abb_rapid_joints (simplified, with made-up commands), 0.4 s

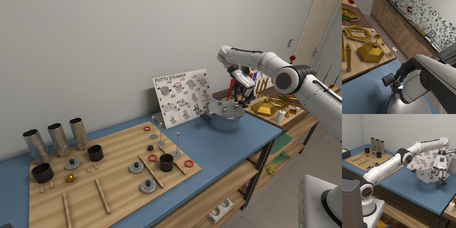R joints 38 62 31 -86 149 74, 519 -487 135, 1 -1 -100, -100 -6 -1, 30, tips 22 40 176, 34 91 178, 9 92 177, -15 61 81, -32 59 73. Torso joints 527. Base. Camera 383 532 571, 46 -73 -50, -84 -54 2
MoveAbsJ [37.8,62.4,31.5,-86.2,148.6,73.9], v10, fine, tool0;
g_MoveTo 30.2;
Set_thumb [22.1,40.4,176.3];
Set_index [34.0,91.3,178.0];
Set_middle [9.1,92.4,177.3];
Set_ring [-14.6,60.7,80.6];
Set_little [-31.7,58.7,73.2];
Set_torso [527.2];
Set_base [0.0,0.0,0.0];

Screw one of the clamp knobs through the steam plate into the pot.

MoveAbsJ [37.5,60.0,35.8,-82.2,142.5,77.2], v50, fine, tool0;
g_MoveTo 35.5;
Set_thumb [21.1,37.8,176.3];
Set_index [34.0,94.7,178.0];
Set_middle [9.1,94.4,177.2];
Set_ring [-14.1,57.9,89.6];
Set_little [-30.6,56.2,81.2];
